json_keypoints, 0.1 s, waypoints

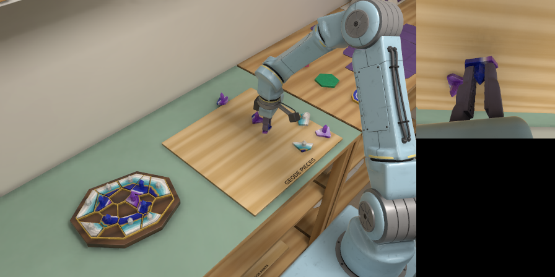R 516 -144 69, 0 0 -100, -29 96 0, 12. Base. Camera -28 636 884, 53 -51 -68, -70 -72 0
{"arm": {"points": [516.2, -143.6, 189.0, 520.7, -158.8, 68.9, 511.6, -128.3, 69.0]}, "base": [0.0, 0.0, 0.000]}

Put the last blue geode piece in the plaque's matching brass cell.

{"arm": {"points": [522.4, -111.5, 215.1, 525.3, -124.7, 95.0, 519.6, -98.3, 95.1]}, "base": [0.0, -0.5, 0.000]}
